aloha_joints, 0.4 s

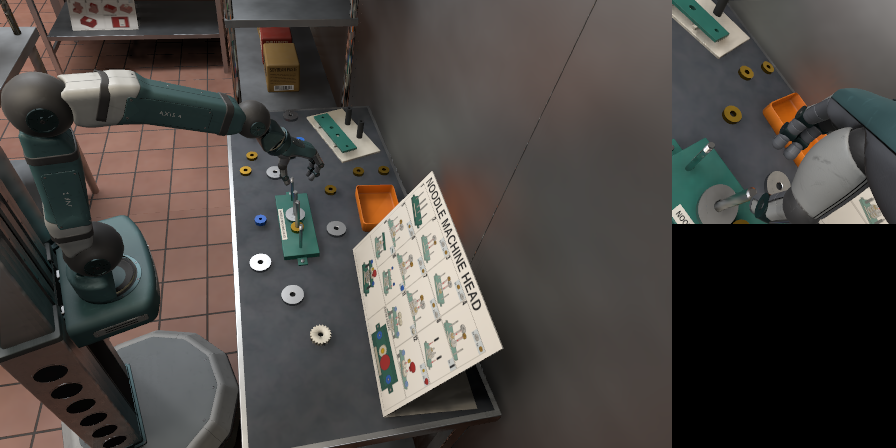R joints 0 -2 116 29 0, 538 16 149, 0 0 -100, 100 0 0, 46, tips 15 16 124, 24 78 125, 7 77 125. Torso joints 505. Base. Camera 193 -738 883, 36 58 -73, 89 -46 7
[-0.002, -0.030, 2.024, 0.504, 0.002, 0.48, 0.015, 0.016, 0.124, 0.024, 0.078, 0.125, 0.007, 0.077, 0.125, 0.505, 0.000, 0.000, 0.000]

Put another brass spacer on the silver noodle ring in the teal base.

[-0.062, 0.198, 1.824, 0.477, 0.001, 0.48, 0.015, 0.016, 0.124, 0.024, 0.078, 0.125, 0.007, 0.077, 0.125, 0.505, 0.000, 0.000, 0.000]
